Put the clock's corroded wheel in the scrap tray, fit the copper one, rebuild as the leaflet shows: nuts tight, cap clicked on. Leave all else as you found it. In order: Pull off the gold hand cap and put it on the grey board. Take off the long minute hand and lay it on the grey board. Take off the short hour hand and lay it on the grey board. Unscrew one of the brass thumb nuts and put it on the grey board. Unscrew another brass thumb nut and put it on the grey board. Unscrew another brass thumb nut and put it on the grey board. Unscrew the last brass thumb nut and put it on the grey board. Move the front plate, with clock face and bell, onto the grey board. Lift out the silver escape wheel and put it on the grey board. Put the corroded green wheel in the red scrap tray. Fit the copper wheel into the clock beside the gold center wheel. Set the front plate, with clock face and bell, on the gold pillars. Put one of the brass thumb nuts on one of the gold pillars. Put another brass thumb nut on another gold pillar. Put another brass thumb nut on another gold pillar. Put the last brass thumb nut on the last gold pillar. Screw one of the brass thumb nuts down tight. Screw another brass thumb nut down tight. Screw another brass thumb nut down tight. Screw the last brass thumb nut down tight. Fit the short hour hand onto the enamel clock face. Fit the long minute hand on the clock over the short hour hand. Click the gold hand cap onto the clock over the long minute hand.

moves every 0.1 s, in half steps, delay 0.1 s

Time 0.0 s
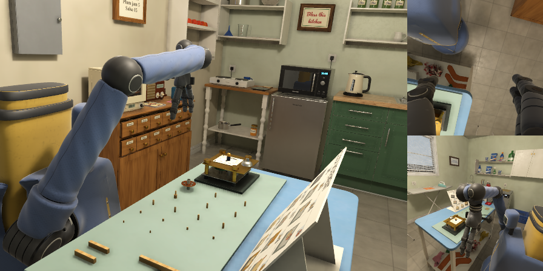C515 R481566601500600500529499596153t500408677i515590678m485590678e441522496

R498498500
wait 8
Rt500501500i500499500m500499500
R498496502t500509500i500491500m500491500e496498500
Rt500512500i500488500m500488500e492496499
R498496500t500511500i500489500m500489500
Rt500508499i500490499m500490499
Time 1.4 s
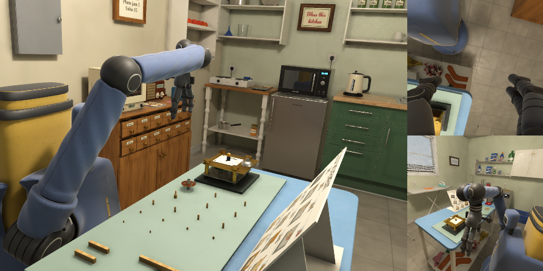C515 R481566601500600500529499596136t500420677i515578679m485578679e440522497

Rt500507499i500489499m500489499
Rt500506500i500489500m500489500
Rt500506500i500488500m500488500
Rt500507500i500488500m500488500
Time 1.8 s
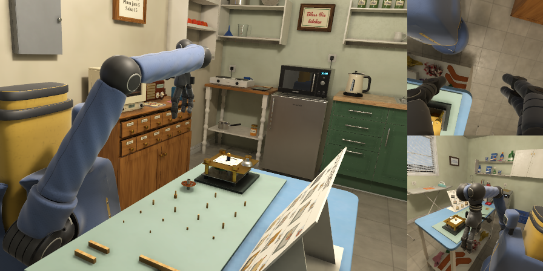C515 R481566601500600500529499596118t500427677i515567678m485567678e440522497

Rt500508500i500488500m500488500
R496496502t500508500i500488500m500488500
Rt500509500i500488499m500488499
Rt500509500i500488494m500488494
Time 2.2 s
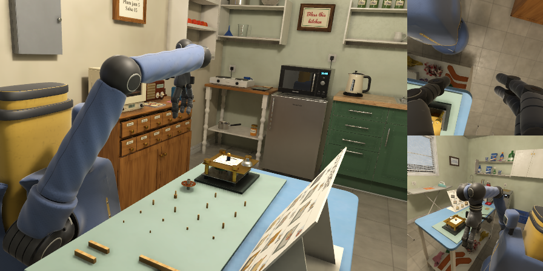C515 R481566601500600500529499596095t500436677i515553678m485553678e440522496

Rt500510500i500488488m500488488
Rt500510500i500487484m500487484
Rt500510499i500489488m500489488
R498498500t500512491i500490493m500490493
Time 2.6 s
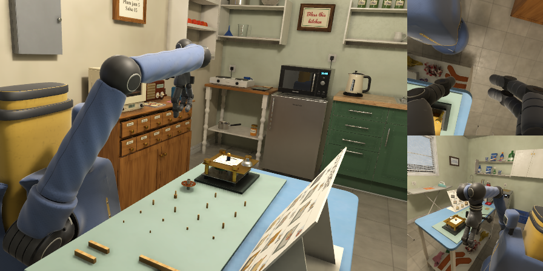C515 R481565601500600500529499596062t500449677i515534662m485534662e440522496

R498494500t500512487i500490498m500490498e500496498
R498488500t500512484i500494499m500494499e500488498
R498480500t500511489i500495500m500495500e502482500
R498474500t500509494i500496500m500496500e502476500
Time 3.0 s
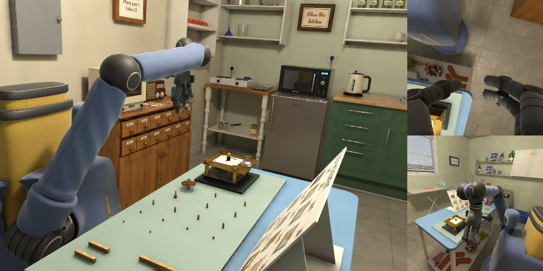C515 R481563601500600500529499596038t500465660i515525660m485525660e440520496

R498468502t500507498e502470500
R498462502t500505500e502462500
R498458500t500506501e502458500
R498452500t500504499i500498499m500498499e504458496
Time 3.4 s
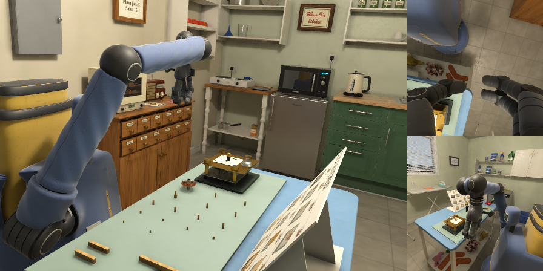C515 R481555601500600500529499596027t500473658i515522660m485522660e440512496

R498446500t500501500i500499500m500499500e507460495
R498448500t500502499i500497499m500497499e507460495
R498452502t500508496i500493497m500493497e502460498
R498456502t500514493i500489495m500489495e502460500
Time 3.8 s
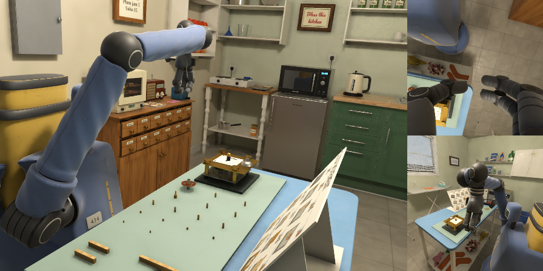C515 R481546601500600500529500596022t500476658i515520659m485520659e441505496

R498458500t500500501i500503501m500503501e502458500
R498458500t500495504i500506503m500506503e500458500
R498456500e502460498
R498458502e502460498
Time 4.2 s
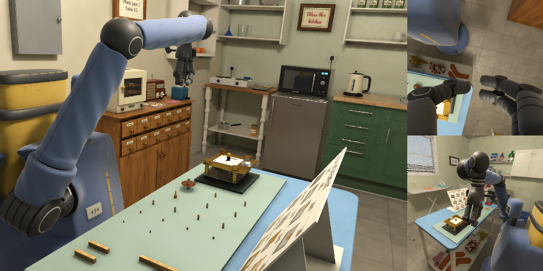C515 R481536601500600500529499596020t500478658i515520660m485520660e441494496

R498456500e502460498
R498458500e502460498
R498458500e502460500
R498460502e500458502
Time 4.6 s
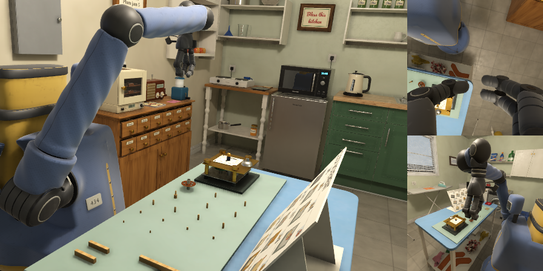C515 R481528601500600500529499596022t500477659i515521660m485521660e441487496

R498456502e502458500
R498456500e502458498
R498454500e502458498
R498456500e502458498
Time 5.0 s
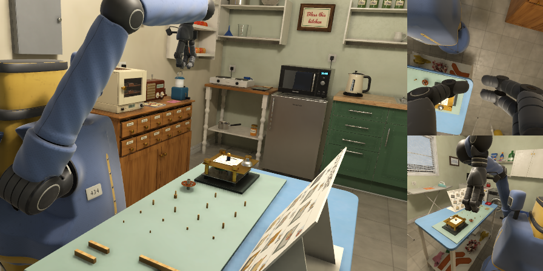C515 R481518601500600500529499596022t500477659i515521660m485521660e441476496

R496458502e502458500
R498456502e502458500
R498456502e502458500
R498456500e502460498
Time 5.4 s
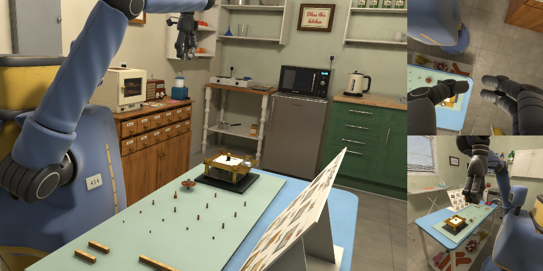C515 R481509601500600500529499596022t500477659i515521660m485521660e441469496

R498456500e502460498
R496458500e502460498
R496460500e502460500
R498458502e502460500
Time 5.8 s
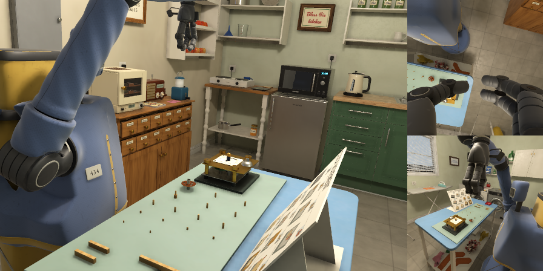C515 R481500601501600500529499596022t500477659i515521660m485521660e441458496

R498456502e502460498
R498458500e502460498
R498458500e502460498
R498458500e502460500
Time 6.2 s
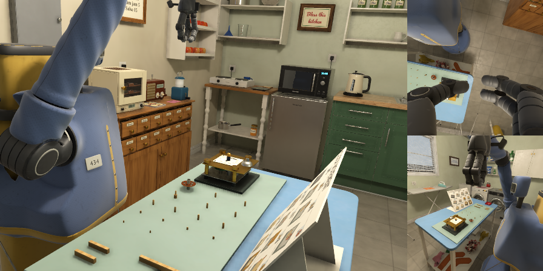C515 R481491601500600500529499596022t500477659i515521660m485521660e441449496

R498456502e502460498
R498458502e502460498
R496458500e502460498
R496460500e502460500
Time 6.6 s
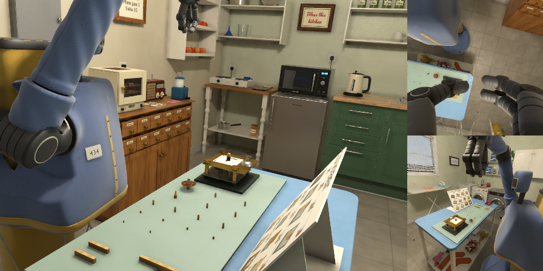C515 R481482601500600500529499596022t500477659i515521660m485521660e441440496

R498458500e502460498
R498458502e502460500
R498458502e502460500
R498462502e500458500
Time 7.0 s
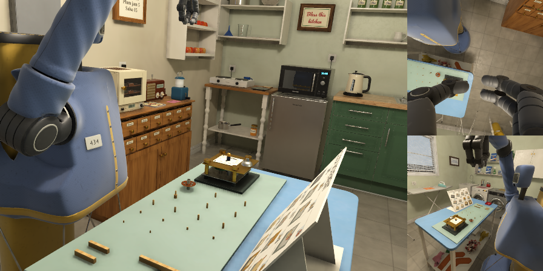C515 R481473601500600500529499596022t500477659i515521660m485521660e441431496

R496466500e498458502
R496472500e498464502
R498480500e500476502
R498488500e502488500
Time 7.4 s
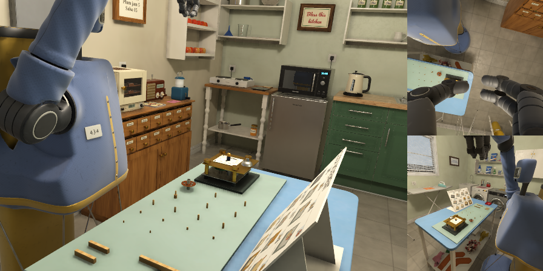C515 R481468601501600501529499596022t500477659i515521660m485521660e440424497

R498492500e504496498
Re504500498
hold
hold
E496507
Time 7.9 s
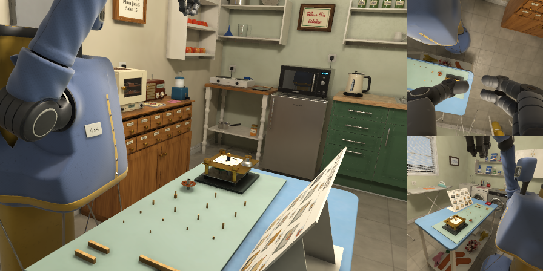C515 R481467601500600500529499596022t500477659i515521660m485521660e440423497

E484529
E466562
E449594
E439614
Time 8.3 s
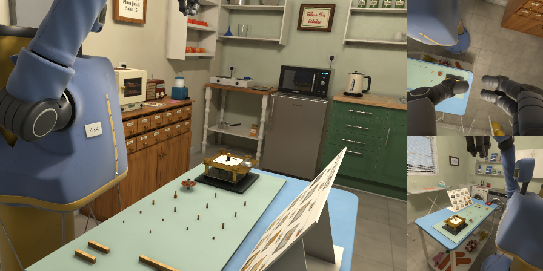C515 R481467601500600500529499596022t500477659i515521660m485521660e440423496

E437616
E447599
E464566
hold
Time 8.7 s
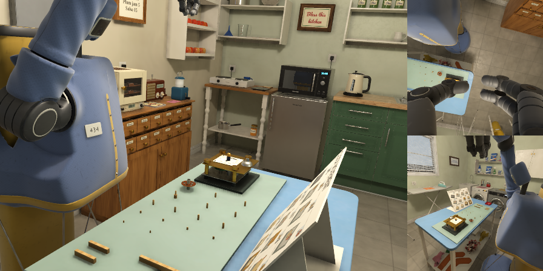C515 R481467601500600500529499596022t500477659i515521660m485521660e440423496

hold
hold
hold
hold
hold
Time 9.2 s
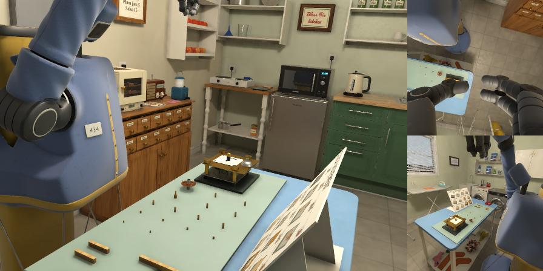C515 R481467601500600500529499596022t500477659i515521660m485521660e440423496

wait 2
R496500501499504502500
R496500501499508502500
R496502501501512504500
R494502502502516506500
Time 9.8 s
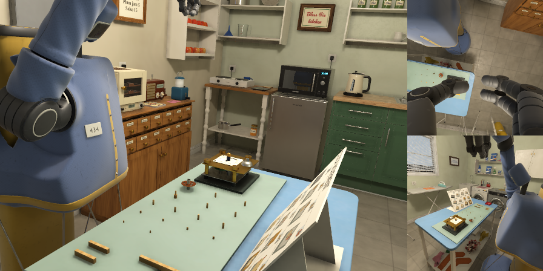C515 R481467601499600500533500594022t500477659i515521660m485521660e441423496

R496502499500520506500
R496504501500526506500
R494506502500530508500
R494506502501534510500e515504486
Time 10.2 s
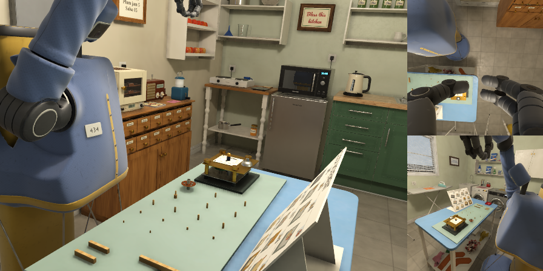C515 R480469601493600501551503586022t500477659i515521660m485521660e441423494

R496506501499538513500
R497508503499542513500
R497510505497546513500
R495510505497550513500
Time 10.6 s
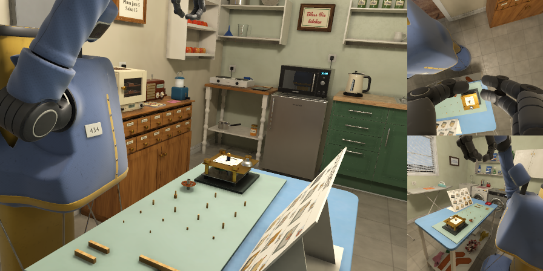C515 R479471602484599503575510566022t500477659i515521660m485521660e444424491

R500510506496552516500e519506480
R502510506495556518500e523510479
R506514507495560518500e519508478
R506514509493564519500
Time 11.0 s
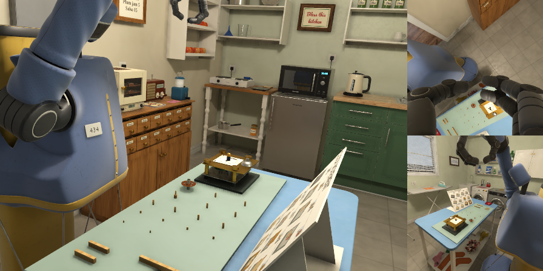C515 R480474603473596508593523529022t500477659i515521660m485521660e448425487

R508516508491566519500
R513518509489568520500
R517520508487572520500
R521522509487574520500
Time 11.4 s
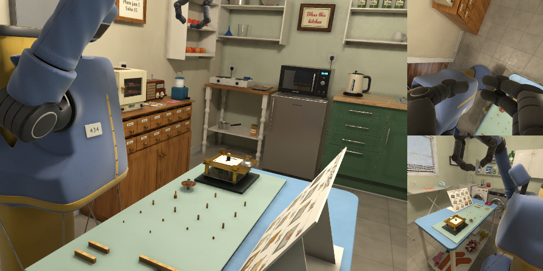C515 R482477605465593515592537484022t500477659i515521660m485521660e451426483

R525522508485574521500
R527528507483578523500
R530530504482578524500
R535534501480580524500
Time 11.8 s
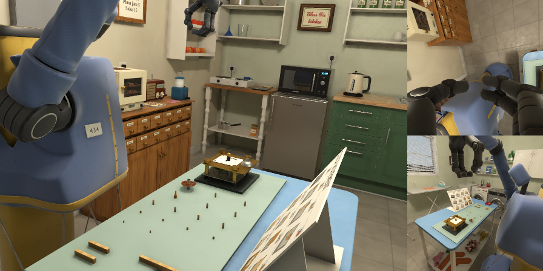C515 R489483607460588525560545434022t500477659i515521660m485521660e455428477

R539536500477580523500
R540540495477580523500e513506478
R544542492477580523500e512508476
R546546487476580525500e515510473
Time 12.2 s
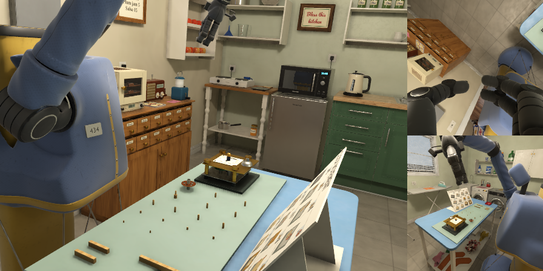C515 R499493606462585535493535407022t500477659i515521660m485521660e460431470

R547548483476580525500e517512472
R548552479475580523500e517510471
R548556472473580524500e517512472
R547558468473580524500e515512473
